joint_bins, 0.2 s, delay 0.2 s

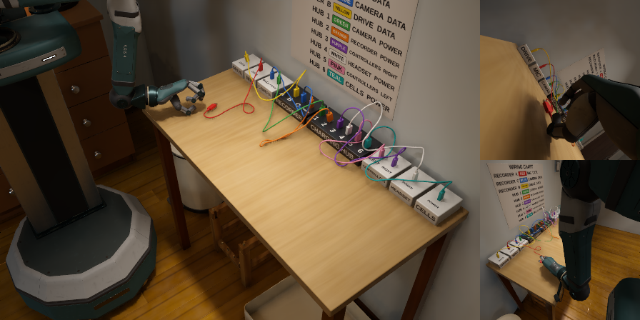R joints -65 79 116 -96 -19, 269 466 25, 47 56 -69, 6 76 65, 11, tips 18 28 106, 18 64 107, 6 44 73. Torso joints 699. Base. Camera 1348 -63 897, -62 38 -68, 56 83 -5

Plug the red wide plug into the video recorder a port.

129 116 136 145 148 22 128 128 128 128 128 128 128 128 128 128 128 128 128
